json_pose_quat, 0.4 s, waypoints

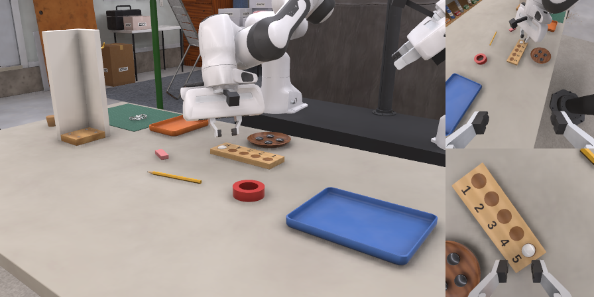R 722 13 52, 18 30 -94, 86 -51 0, 29. L 570 361 239, 34 -67 -66, -89 -46 1, 80. Camera 1465 752 366, -66 -67 -32, -71 71 -2
{"right": {"position": [0.722, 0.013, 0.052], "rotation": [0.089, -0.853, -0.489, -0.155], "gripper": 0.029}, "left": {"position": [0.570, 0.361, 0.239], "rotation": [0.216, 0.781, -0.470, 0.350], "gripper": 0.080}}

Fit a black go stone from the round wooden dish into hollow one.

{"right": {"position": [0.628, 0.038, 0.070], "rotation": [0.095, -0.884, -0.407, -0.209]}}
